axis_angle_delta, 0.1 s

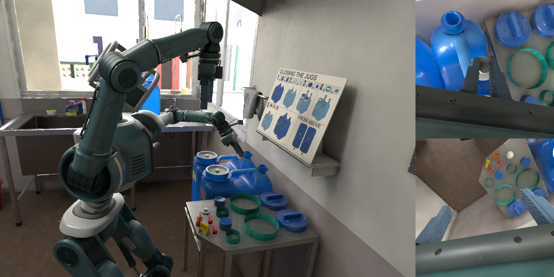R 352 -24 1316, 0 0 -100, 0 100 0, 110. L 482 385 994, 63 -5 -78, -8 -100 -1, 16. Base. Camera 467 -880 1482, -12 94 -32, 99 14 6

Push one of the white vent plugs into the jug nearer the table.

right position: 0.0 0.0 0.0
left position: 4.3 4.0 -2.3; rotation: 0.05 -0.02 1.00 11.2; gripper: 0.8
base: 0.0 0.0 0.0
